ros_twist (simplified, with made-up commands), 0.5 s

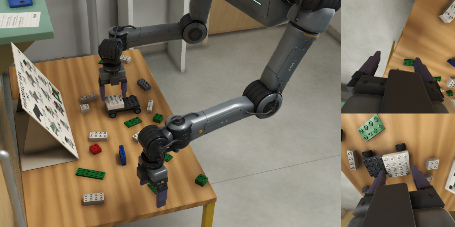R 406 -329 63, 0 0 -100, 98 -22 0, 73. L 529 204 83, 0 0 -100, 0 -100 0, 94. Base. Camera 1032 1082 1183, -42 -66 -62, -86 51 3

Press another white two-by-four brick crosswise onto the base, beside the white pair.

right_twist: {linear: {x: 0.000, y: 0.000, z: 0.028}, angular: {x: 0.00, y: 0.00, z: 0.00}}
right_gripper: {position: 0.073}
left_twist: {linear: {x: 0.000, y: 0.000, z: 0.000}, angular: {x: 0.00, y: 0.00, z: 0.00}}
left_gripper: {position: 0.094}
cmd_vel: {linear: {x: 0.000, y: 0.000}, angular: {z: 0.000}}
